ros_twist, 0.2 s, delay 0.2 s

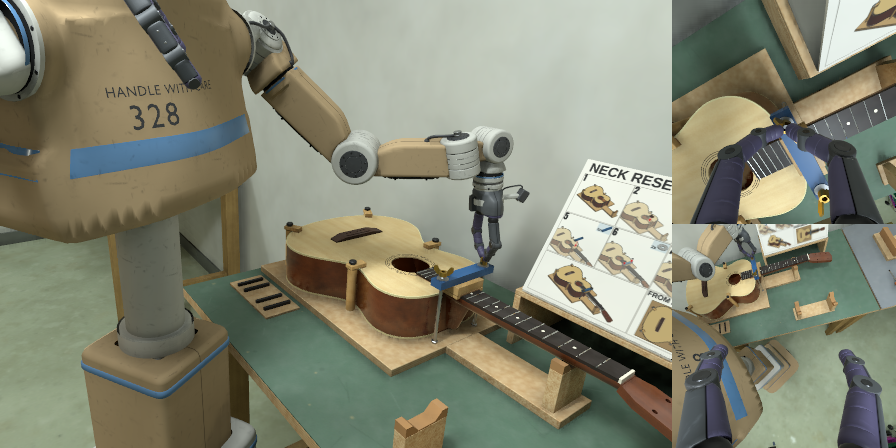R 232 -164 587, 32 46 -83, 69 -71 -13, 126, tips 0 -74 146, 0 74 147. L 484 454 192, 9 4 -99, 56 -83 2, 1, tips 0 10 143, 0 -8 143. Base. Camera 579 -573 612, -37 86 -35, 91 41 4

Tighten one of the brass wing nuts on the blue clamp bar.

right_twist: {linear: {x: -0.001, y: -0.002, z: 0.000}, angular: {x: 0.00, y: 0.00, z: 0.00}}
right_gripper: {position: 0.126}
right_thumb: {thumb_x: 0.000, thumb_y: 0.000, thumb_z: 0.000}
right_index: {index_x: 0.000, index_y: 0.000, index_z: 0.000}
left_twist: {linear: {x: 0.000, y: 0.004, z: -0.001}, angular: {x: 0.23, y: 0.10, z: -1.96}}
left_gripper: {position: 0.009}
left_thumb: {thumb_x: 0.000, thumb_y: 0.016, thumb_z: 0.007}
left_index: {index_x: 0.000, index_y: -0.018, index_z: 0.007}
cmd_vel: {linear: {x: 0.000, y: 0.000}, angular: {z: 0.00}}
